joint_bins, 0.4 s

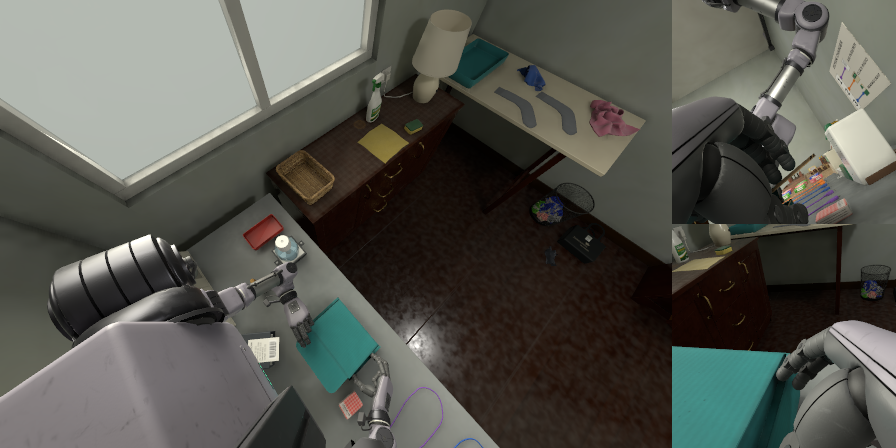R joints -38 3 100 65 -36 -27, 188 -131 95, -3 67 -74, 100 -2 -5, 78, tips 16 -1 124, 24 90 126, 5 92 125, -11 40 66, -27 38 59. L joints -19 8 68 93 -101 -127, 77 79 117, -17 -81 -56, 3 57 -82, 28, tips 15 -28 124, 23 -73 125, 5 -70 125, -11 -40 66, -27 -38 60. Torso joints 742. Base. Camera 198 45 1012, 26 31 -91, 77 -64 0

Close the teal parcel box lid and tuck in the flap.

128 128 128 128 128 128 200 128 129 128 128 129 127 128 128 128 128 128 128 128 128 128 128 128 129 128 128 128 62 128 124 128 128 127 128 128 127 128 128 128 128 128 128 128 128 128 128 128
